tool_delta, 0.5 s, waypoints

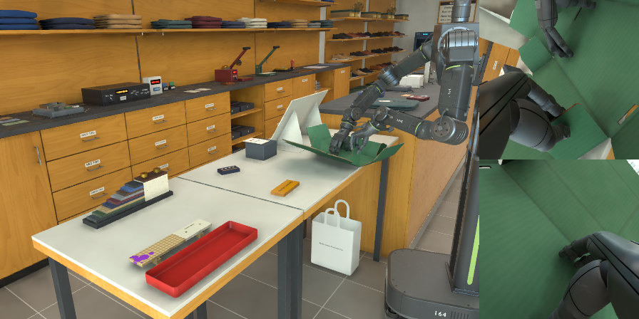R 484 562 1818, -3 100 -2, -72 -4 -69, 81, tips 9 -14 101, 18 89 104, 3 95 104, -10 90 102, -23 87 86. L 504 502 1632, -27 94 -19, 57 0 -82, 0, tips 10 -33 103, 18 -42 106, 3 -42 105, -10 -42 103, -23 -40 92. Base. Camera 1372, -1 31 95, 100 3 0

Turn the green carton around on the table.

R501498505501501501496t510512504i499501500m499491502r500500500l500500500 L543493526500524491501t507469483i497520490m502509495r501505498l500501500 B500500500
